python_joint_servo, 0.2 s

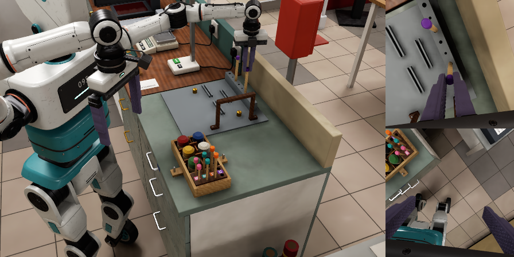R joints 152 25 -123 82 -37 100 -135, 410 -158 422, 0 0 -100, 0 -100 0, 128. L joints 107 63 -105 45 95 -96 -77, 479 624 180, 0 0 -100, 85 53 0, 14. Torso joints 399. Base. Camera 905 -733 1024, -35 68 -64, 89 45 -1
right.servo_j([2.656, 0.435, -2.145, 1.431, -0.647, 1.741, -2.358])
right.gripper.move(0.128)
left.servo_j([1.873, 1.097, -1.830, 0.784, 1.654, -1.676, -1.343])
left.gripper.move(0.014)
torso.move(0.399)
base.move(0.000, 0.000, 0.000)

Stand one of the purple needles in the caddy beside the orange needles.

right.servo_j([2.656, 0.436, -2.146, 1.432, -0.647, 1.740, -2.358])
left.servo_j([1.890, 1.089, -1.824, 0.773, 1.645, -1.698, -1.347])
left.gripper.move(0.000)
